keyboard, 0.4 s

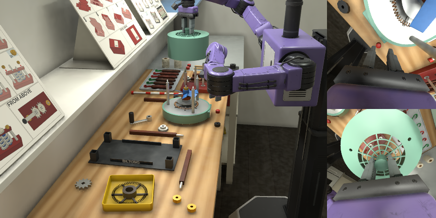R 115 385 1826, 0 100 0, -74 0 67, 35. L 218 624 1500, 0 100 0, -53 0 85, 33. Base. Camera 704, -1 41 91, 100 3 0

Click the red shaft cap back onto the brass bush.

R> x10 L> d8 f21 s2 e2 x1
